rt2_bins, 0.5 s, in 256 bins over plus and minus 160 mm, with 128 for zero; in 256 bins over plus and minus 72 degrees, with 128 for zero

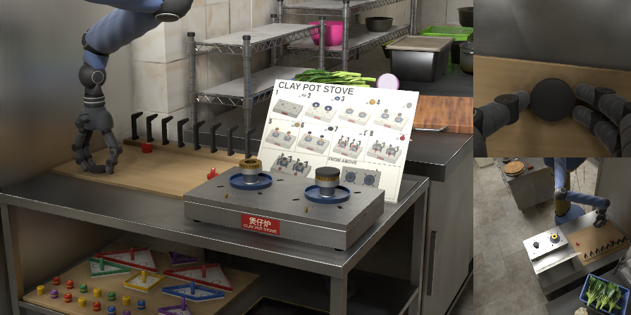R 684 -425 814, -1 0 -100, 46 89 0, 55, tips 0 -40 177, 15 38 178, -15 38 178. Base. Camera -1323 -909 1450, 96 4 -29, 4 -100 -2

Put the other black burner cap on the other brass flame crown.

0 128 128 128 128 128 128 195 128 137 126 128 121 127 128 123 127 128 128 128
